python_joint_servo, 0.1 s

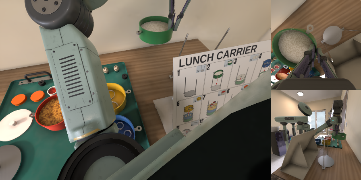R joints 5 120 70 82 60 111 134, 506 -392 228, -1 0 -100, -80 -60 0, 7. Torso joints 618. Base. Head -33 55. Camera 217 -39 437, 48 -31 -82, -54 -84 0
arm.servo_j([0.095, 2.098, 1.223, 1.434, 1.049, 1.942, 2.344])
arm.gripper.move(0.007)
torso.move(0.618)
base.move(0.000, 0.000, 0.000)
head.move(-0.576, 0.958)

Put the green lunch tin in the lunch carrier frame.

arm.servo_j([0.252, 2.104, 1.258, 1.318, 1.092, 1.964, 2.473])
arm.gripper.move(0.000)
